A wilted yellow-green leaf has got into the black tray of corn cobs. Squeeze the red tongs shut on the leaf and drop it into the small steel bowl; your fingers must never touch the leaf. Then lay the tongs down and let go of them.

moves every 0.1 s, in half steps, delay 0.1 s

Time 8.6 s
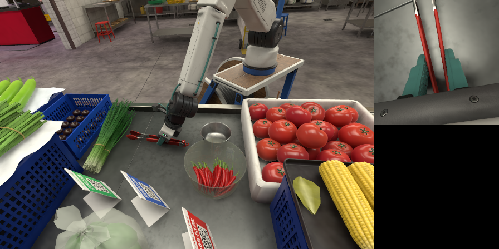C540 R462636383451586515529500596024

R498480500
R498454500
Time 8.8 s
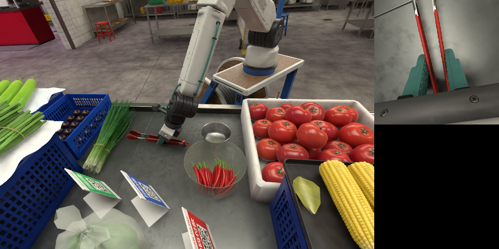C540 R462635384451586515529500596024

R500424500
R502408500
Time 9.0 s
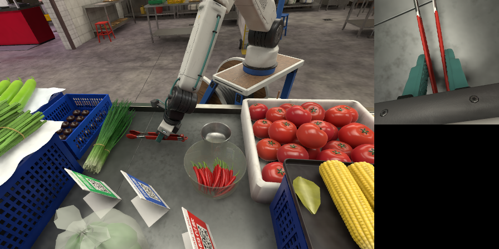C540 R462627384451586515529500596024

R509390496500494500500
R523384491500488500500
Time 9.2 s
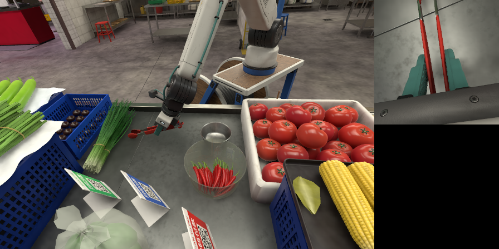C540 R463615383451586514528500596024

R549392479500476502500
R573410468500464502500
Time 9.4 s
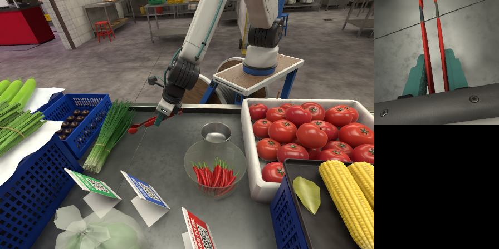C540 R468603381449586510519500598024

R592430461500454502500
R603446457501448504500
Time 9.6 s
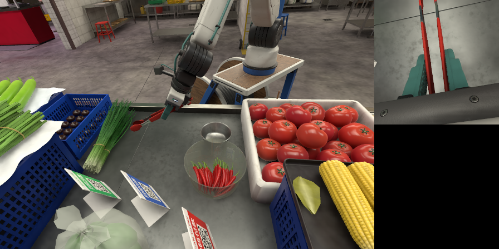C540 R478595377448585501502500600024

R611452453501444504500
R611452453498444502500
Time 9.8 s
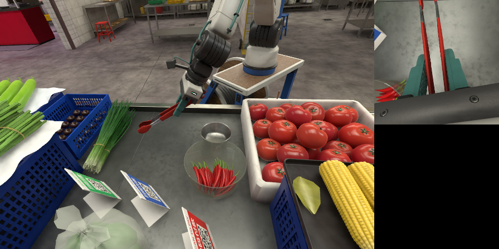C540 R490590372447584490481500598024

R611454453498444502500
R612454453498444502500
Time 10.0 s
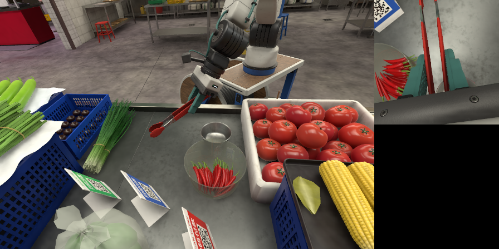C540 R502584366450584478460500592024

R614454452498444500500
R615454454498446500500
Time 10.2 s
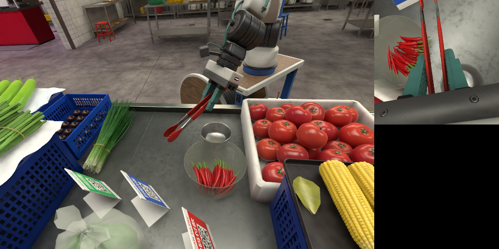C540 R515579361455583468442500581024

R614454452498444502500
R615454454498444502500
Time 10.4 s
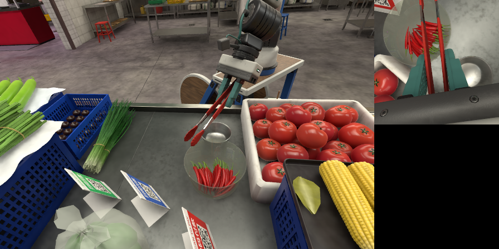C540 R527574356462583459426500567024

R617452454496444501500
R613452455496446499500
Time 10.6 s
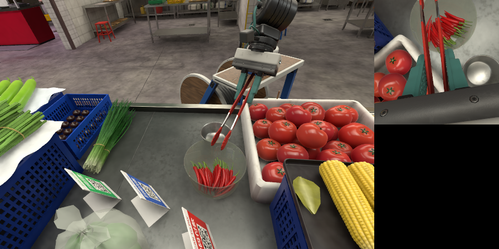C540 R540569351471582451413500550024

R602458461498452500500
R585466467498460500500
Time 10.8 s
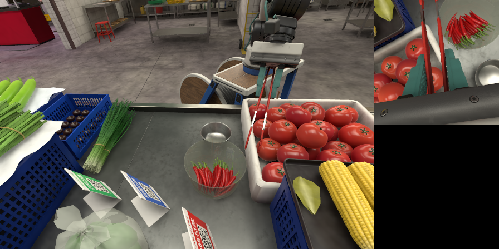C540 R552564347481582446406500533024

R566474473498468498500
R551480481498476498500
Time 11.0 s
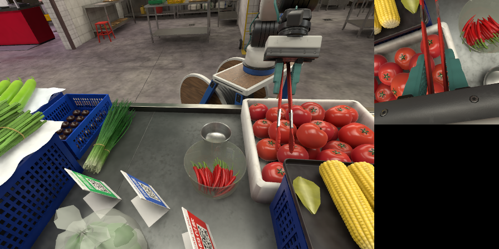C540 R559562344488581443402500521024

R528488490498486498500
hold
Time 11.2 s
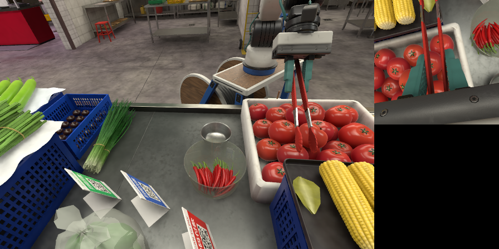C540 R563560343491581442401500515024

R500498498
hold
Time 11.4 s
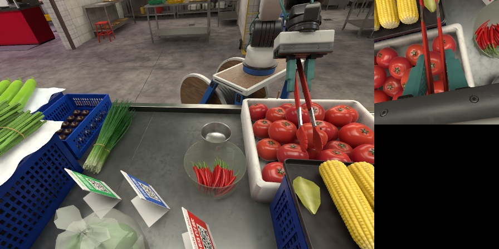C540 R563560343492581442401501515024

R500502500
R500516502
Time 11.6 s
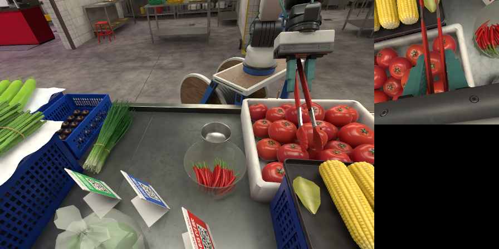C540 R563560343492581442401501515024

R501532504500498502500
R501548506500496502500
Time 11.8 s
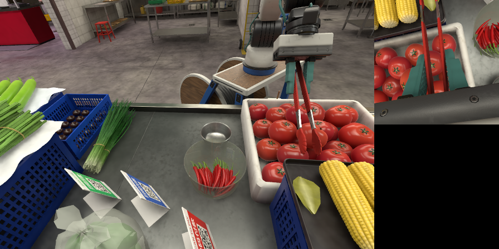C540 R563564343492581442401500514024

R504556507500494500500
R503552505
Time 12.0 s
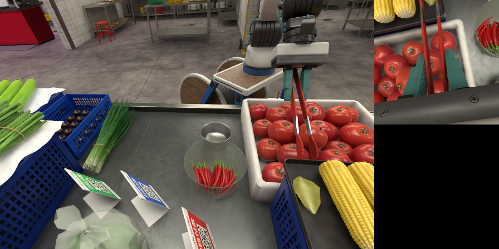C540 R563570344493581442401500512024

R501542504
R500532500
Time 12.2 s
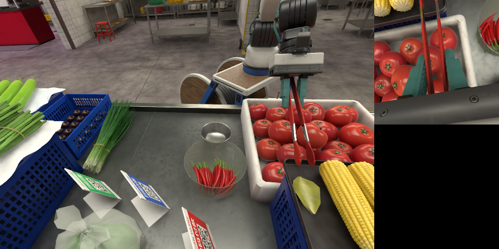C540 R564575344493581442401500512024

R500522500
R500512502
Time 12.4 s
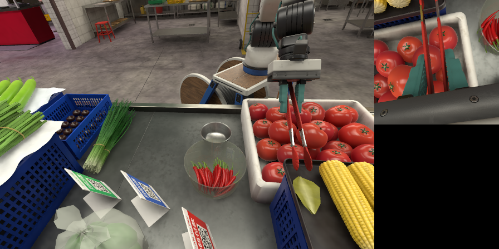C540 R564578344493581442401500512024

hold
hold
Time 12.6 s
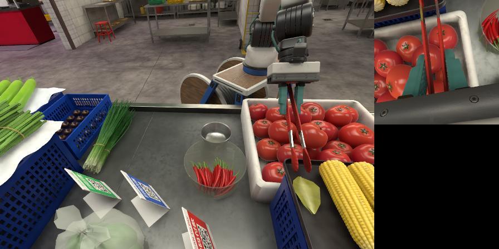C540 R564578344493581442401500512024

hold
R500498500500498500512
hold
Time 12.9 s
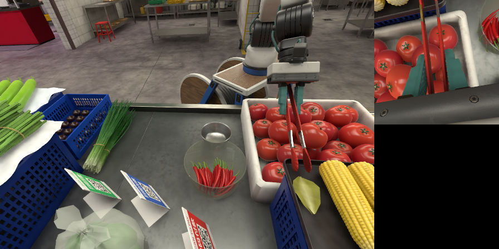C540 R564578344494581442401500511024

hold
hold
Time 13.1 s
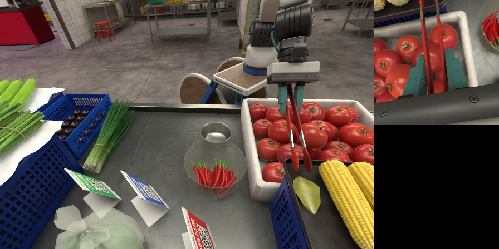C540 R564578344494581442401500511037

hold
hold
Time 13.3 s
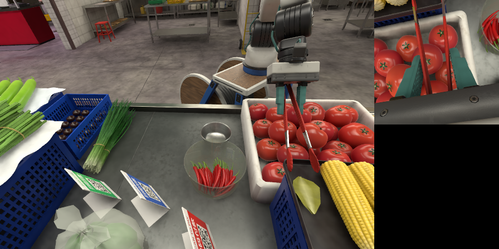C540 R564578344494581442401500511037

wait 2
R496500491498500500500
R492502481496500499500
R488504474495498497500
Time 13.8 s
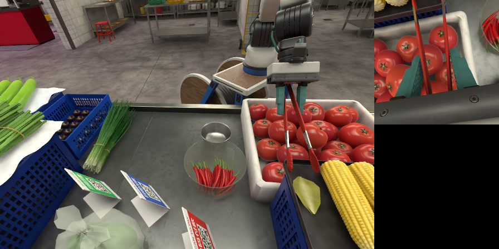C540 R563578343494581441401500511037

R487504468495496497500
R488506464495496497500
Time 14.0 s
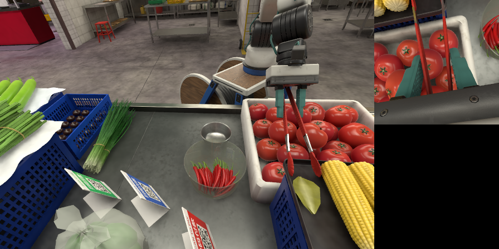C540 R562579340495580440400502510037

R490504465495498497500
R490504465495498497500
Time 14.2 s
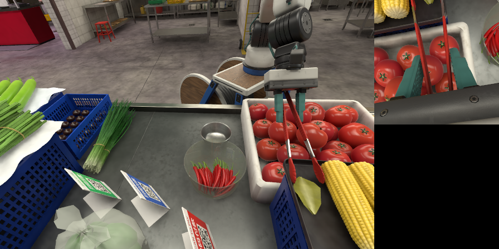C540 R560580336497579438400503508037

R488502466495496497500
R489502470495498497500
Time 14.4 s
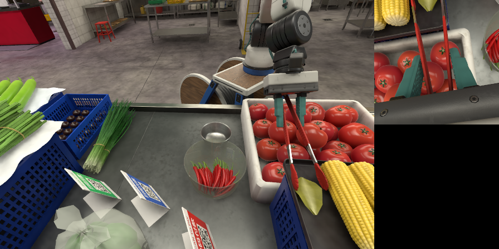C540 R559580332499578437400504507037

R493500477
R497500488498498498500
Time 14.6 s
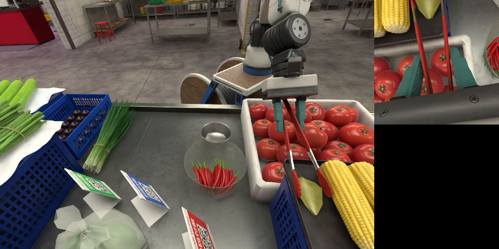C540 R558581329500577436400506507037

hold
R500498500500500500500
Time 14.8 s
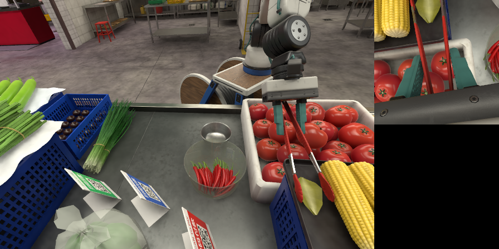C540 R558581328501576435400506506037

hold
hold
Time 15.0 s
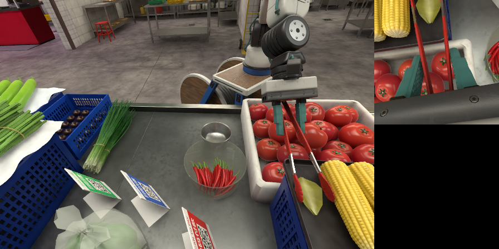C540 R558581328501576436400506506037

R500500502500500500497
hold
R500498500
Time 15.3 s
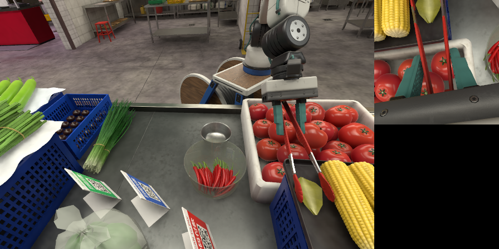C540 R558581328501577436400506506037

hold
hold
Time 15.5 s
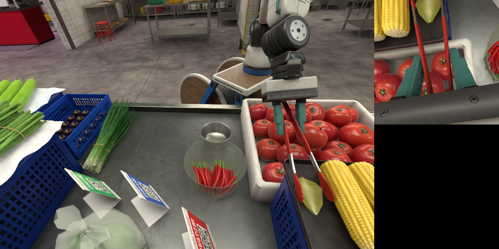C540 R558581328501577436400506506036

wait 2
R500488502
R501478506
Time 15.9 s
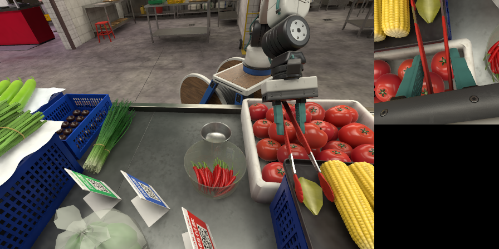C540 R558580328501577436400506506036

R502466508
R502460510
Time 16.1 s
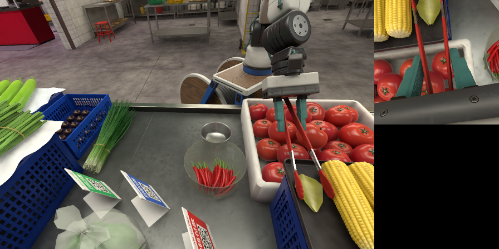C540 R558577329501577436400506506036

R501454512
R500454510
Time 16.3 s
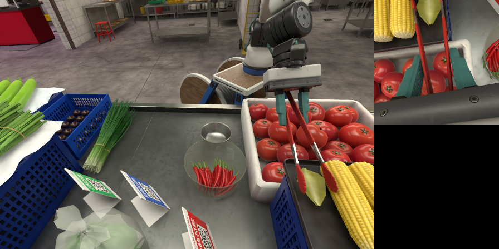C540 R558572330501577436400506506036

R501472506
R500490502
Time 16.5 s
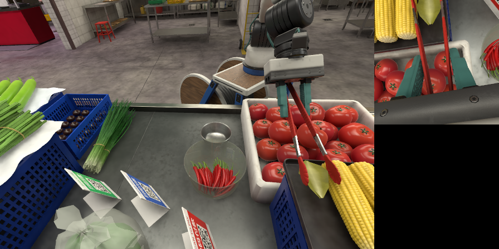C540 R558568331501577436400506506036

hold
hold
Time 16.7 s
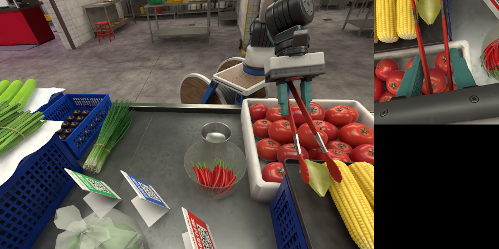C540 R558568331501577436400506506036

R487496517500496500500
R473494537500490500500
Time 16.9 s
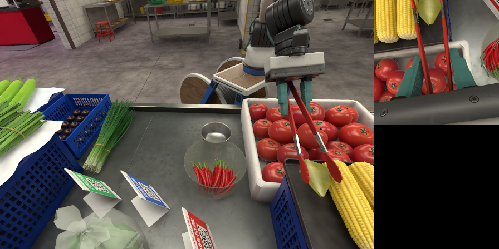C540 R557568332502577436400506505036

R459490554500486502500
R451490564500482502500
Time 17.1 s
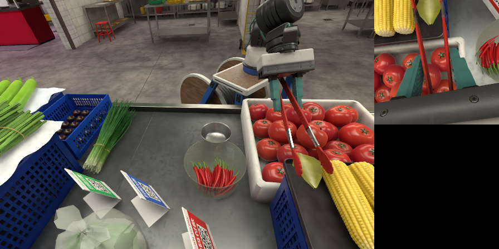C540 R553567338505577436400505499036

R441488576500480502500
R435494586502478502500
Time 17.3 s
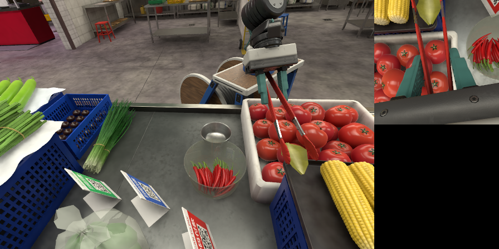C540 R547566346509577437400505491036

R432496591503476503500
R432502591503476503500
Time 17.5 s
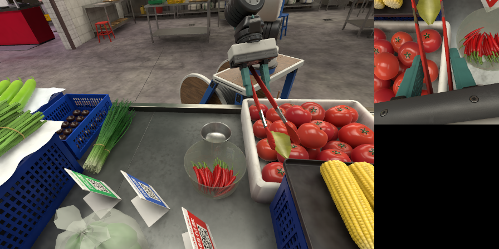C540 R539566356514578439402504482036

R432506591503476503500
R430514591503476503500
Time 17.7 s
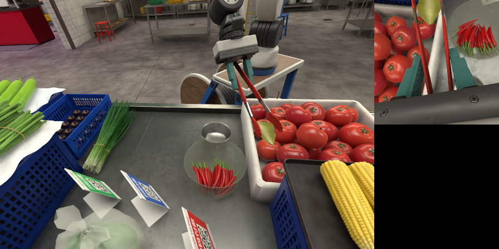C540 R532566366519578441404503473036

R431524589503476503500
R435536586503478503500
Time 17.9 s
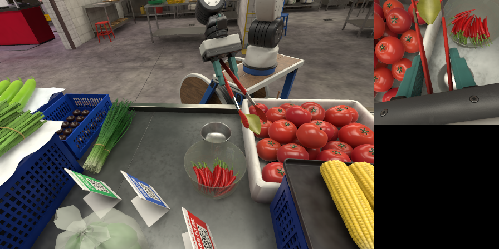C540 R524568376523579443407502464035

R436550584503478503500
R441560578502480502500
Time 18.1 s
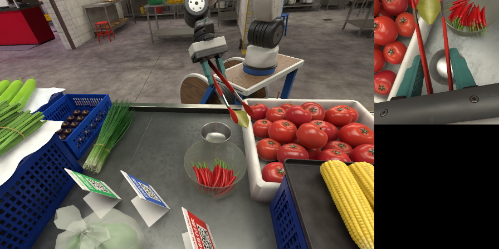C540 R517573385527580446410501456035

R444570574502480502500
R448576569501482504500
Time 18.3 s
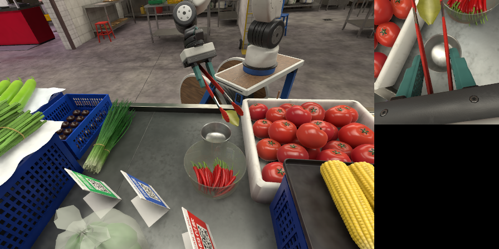C540 R511581394531580449414501450036

R453582557501486504500
R465580547502488502500
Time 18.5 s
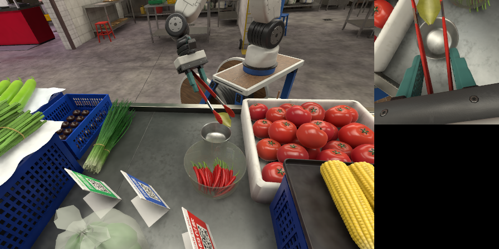C540 R506590400533581450417500445036

R478570529502492500500
R487558517500496500500
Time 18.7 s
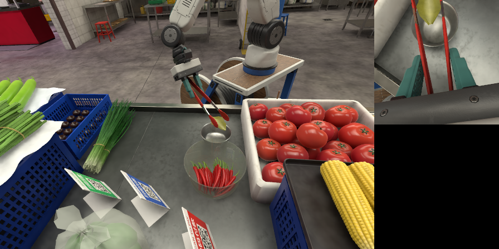C540 R503598404535581452419500442036

R493548508
R498536502500500502500
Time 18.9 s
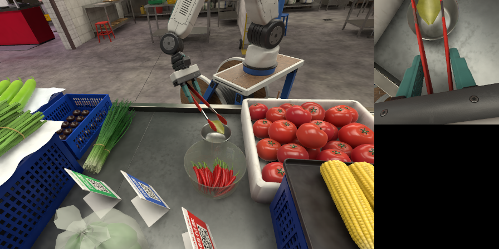C540 R503603405535581452419500441036

R500518502
hold
